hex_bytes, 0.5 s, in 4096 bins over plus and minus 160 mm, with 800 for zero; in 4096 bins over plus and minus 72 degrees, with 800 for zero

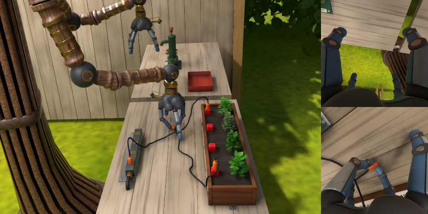R 7 910 1571, 0 100 1, 97 0 25, 12, tips 0 -16 179, 124 0 173, 0 16 179, -123 0 173. L -145 665 2119, 0 100 0, 78 0 -63, 195, tips 0 110 179, 110 0 179, 0 -110 179, -110 0 179. Base. Camera 1731, -3 46 89, 100 6 0

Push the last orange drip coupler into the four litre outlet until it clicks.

7FC7FD750800800800FFF800800800800800800800800800800800800800800800800800800000800800800800800800800800800800800800800800800
